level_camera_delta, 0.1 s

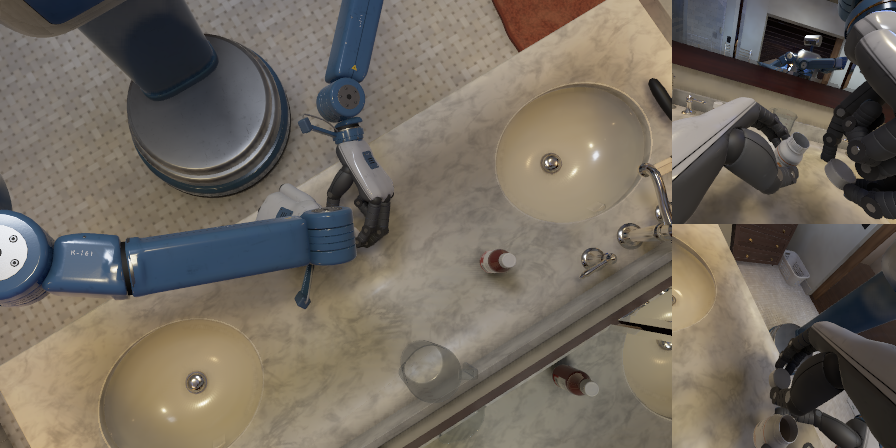R -78 1063 75, 21 98 -7, -88 22 42, 34, tips 21 38 176, 34 93 178, 9 93 177, -14 61 79, -31 59 72. L 20 1094 83, -31 52 -80, -79 32 52, 43, tips 20 -33 176, 33 -96 178, 8 -97 178, -14 -61 79, -31 -59 72. Camera 1247, 0 100 9, 100 0 0

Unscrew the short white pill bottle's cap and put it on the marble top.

R468545487504517508485t502527492i497486496m500487495r500500499l501500501 L533497473502492496485t503469492i498514496m500515495r499500500l501501501
